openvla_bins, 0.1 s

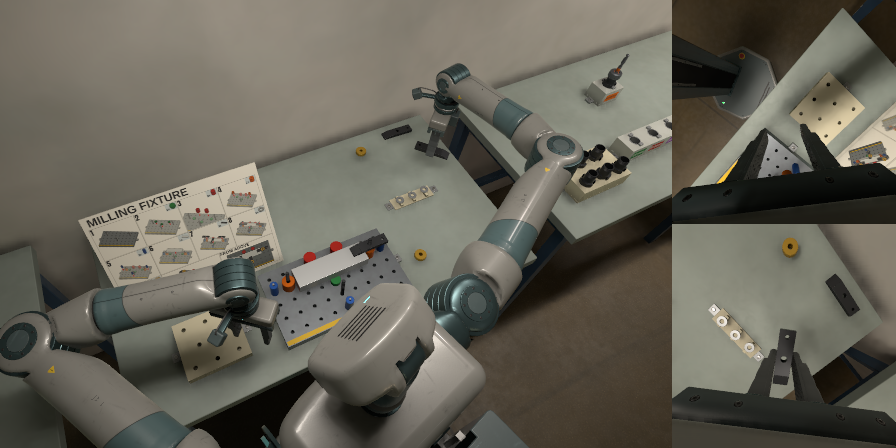R 295 -232 1396, -4 54 84, 39 -77 51, 28. L -184 243 1003, -4 55 83, -97 -22 10, 60. Base. Camera 1136, 4 -55 -83

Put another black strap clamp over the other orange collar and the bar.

113 138 115 128 124 121 1 128 128 128 128 128 128 119 128 128 128
